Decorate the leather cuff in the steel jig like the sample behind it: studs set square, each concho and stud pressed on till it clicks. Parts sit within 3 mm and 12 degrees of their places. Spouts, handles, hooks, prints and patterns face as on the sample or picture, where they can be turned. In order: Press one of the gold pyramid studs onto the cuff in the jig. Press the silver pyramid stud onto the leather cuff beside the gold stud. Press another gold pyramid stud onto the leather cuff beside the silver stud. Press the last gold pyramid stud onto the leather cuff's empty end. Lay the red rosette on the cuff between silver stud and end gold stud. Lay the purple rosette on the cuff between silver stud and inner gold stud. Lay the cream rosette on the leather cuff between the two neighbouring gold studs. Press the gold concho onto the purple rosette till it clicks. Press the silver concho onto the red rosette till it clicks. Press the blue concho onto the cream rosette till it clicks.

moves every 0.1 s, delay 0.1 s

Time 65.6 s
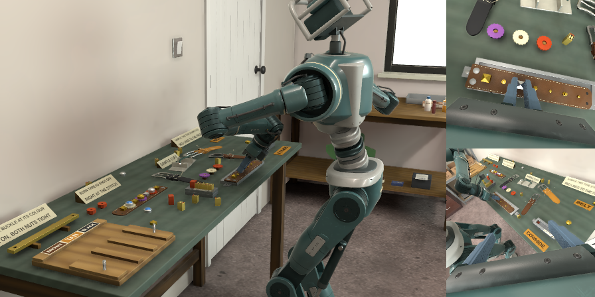C515 R580590812434562458448501585110e669596800 L518647725451584523542500591015e492586661

L499512500
L499515500
L499517500
L499518500
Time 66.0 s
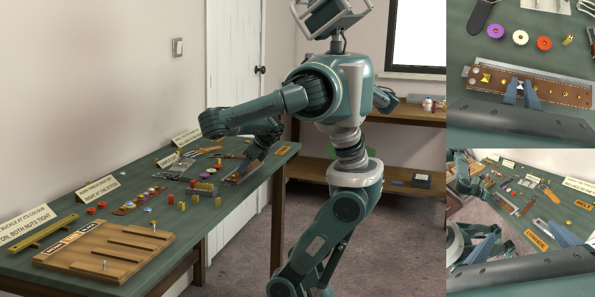C515 R580590811434562458448501585110e669596800 L518647725449583524542500591015e492587661

hold
hold
L499513499
L499509499
L499504500
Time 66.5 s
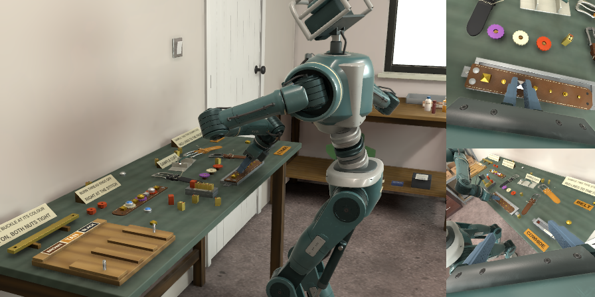C515 R580590812434562458448502585110e669596800 L518647725449583524542499591015e492587661

L499500500499501498510
L500499500499501499508
hold
L500499500
